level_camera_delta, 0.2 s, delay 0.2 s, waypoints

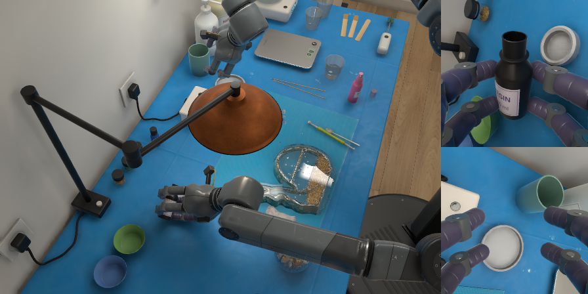R -31 873 998, -35 81 46, 11 -46 88, 61, tips 22 -40 176, 22 40 176, -22 39 176, -22 -39 176. L -155 1004 549, -74 63 26, 67 74 12, 29, tips 22 23 175, 22 -25 176, -22 -25 176, -22 24 175. Camera 1054, -1 80 60, 100 2 0

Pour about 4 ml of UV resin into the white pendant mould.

R486480518512497514499t500500500i500500500m500500500r500500500 L500499499501500500484t500488496i501518494m500518494r500483494
